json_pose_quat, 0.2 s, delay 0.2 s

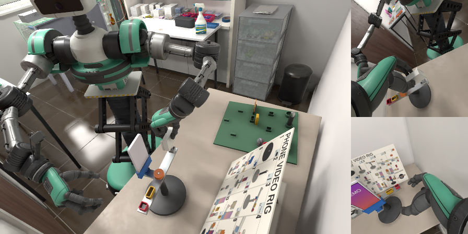R 610 164 212, -31 70 -64, 92 40 -1, 72, tips 14 3 124, 24 90 126, 6 91 125, -10 40 66, -21 39 60. L 421 355 222, 6 -2 -100, 31 95 0, 15, tips 15 -32 124, 23 -61 126, 6 -61 125, -10 -43 56, -22 -42 51. Base. Camera 869 475 721, -72 -14 -68, -7 99 -12
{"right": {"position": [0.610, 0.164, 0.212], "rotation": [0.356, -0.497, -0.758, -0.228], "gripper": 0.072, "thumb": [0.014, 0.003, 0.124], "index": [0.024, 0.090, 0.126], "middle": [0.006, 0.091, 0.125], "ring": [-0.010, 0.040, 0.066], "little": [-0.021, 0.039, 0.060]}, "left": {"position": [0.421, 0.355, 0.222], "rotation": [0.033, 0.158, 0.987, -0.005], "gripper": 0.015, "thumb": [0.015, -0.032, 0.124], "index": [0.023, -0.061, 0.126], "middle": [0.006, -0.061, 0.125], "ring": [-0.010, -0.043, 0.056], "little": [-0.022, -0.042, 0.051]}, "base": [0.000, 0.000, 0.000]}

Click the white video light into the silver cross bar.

{"right": {"ring": [-0.009, 0.040, 0.066], "little": [-0.021, 0.039, 0.059]}, "left": {"position": [0.421, 0.357, 0.210], "rotation": [0.033, 0.167, 0.985, -0.005], "gripper": 0.000, "thumb": [0.017, -0.046, 0.120], "index": [0.022, -0.053, 0.123], "middle": [0.006, -0.054, 0.122]}}
